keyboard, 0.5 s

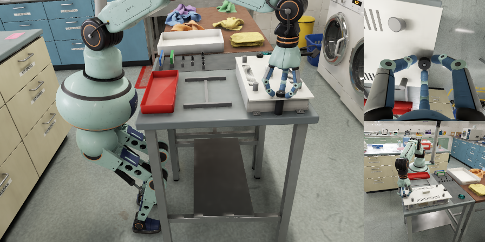R 280 436 818, 0 100 0, -42 0 -91, 35, tips 0 -26 146, 22 12 146, -22 13 146. Base. Camera 513, -4 54 84, 100 7 0

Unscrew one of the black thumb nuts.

> e64 x8 thumb 0 4 0 index -4 -2 0 middle 3 -3 1
